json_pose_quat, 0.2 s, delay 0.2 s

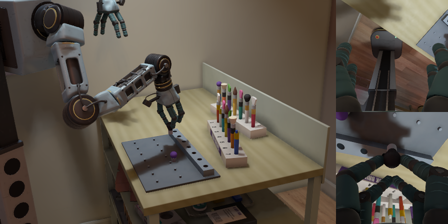R 341 -425 111, 23 -7 -97, 31 95 0, 20, tips 18 -18 130, 19 18 131, -19 6 131, -19 -5 131. L 406 -70 390, 0 0 -100, 0 -100 0, 112, tips 19 66 131, 19 -66 131, -19 -66 131, -19 66 131. Base. Camera -635 -1209 610, 72 60 -35, 62 -78 -5
{"right": {"position": [0.341, -0.425, 0.111], "rotation": [0.119, 0.155, 0.981, -0.018], "gripper": 0.020, "thumb": [0.018, -0.018, 0.130], "index": [0.019, 0.018, 0.131], "middle": [-0.019, 0.006, 0.131], "ring": [-0.019, -0.005, 0.131]}, "left": {"position": [0.406, -0.070, 0.390], "rotation": [0.001, -1.000, 0.000, 0.000], "gripper": 0.112, "thumb": [0.019, 0.066, 0.131], "index": [0.019, -0.066, 0.131], "middle": [-0.019, -0.066, 0.131], "ring": [-0.019, 0.066, 0.131]}, "base": [0.000, 0.000, 0.000]}

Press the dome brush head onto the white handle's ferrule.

{"right": {"position": [0.445, -0.462, 0.145], "rotation": [0.121, 0.150, 0.981, -0.020], "gripper": 0.005, "thumb": [0.018, -0.010, 0.128], "index": [0.019, 0.004, 0.125], "middle": [-0.019, -0.009, 0.123], "ring": [-0.019, 0.010, 0.123]}, "left": {"position": [0.406, -0.070, 0.389], "rotation": [0.000, -1.000, 0.000, 0.001]}}
